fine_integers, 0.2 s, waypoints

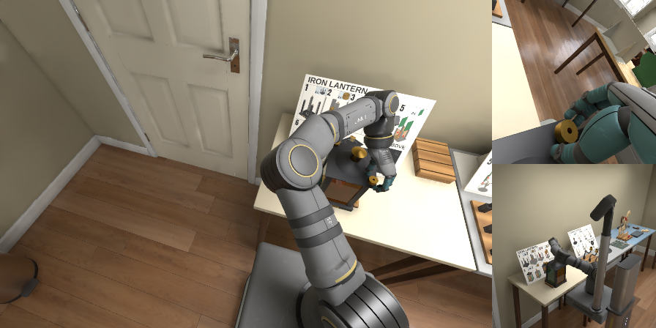R 413 -80 196, 0 0 -100, -85 -53 0, 32, tips 13 17 105, 20 61 105, 6 62 106. Base. Head 16 56. Camera 8 179 748, 54 15 -83, 28 -96 0
41283,-7984,19559,27459,-15155,2,3233,1260,1655,10465,2011,6105,10546,564,6191,10550,0,0,0,2799,9784

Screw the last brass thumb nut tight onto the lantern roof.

41299,-7990,19633,27574,-15061,-87,3349,1265,1574,10466,2008,6160,10568,561,6256,10548,-6,7,3,2787,9780
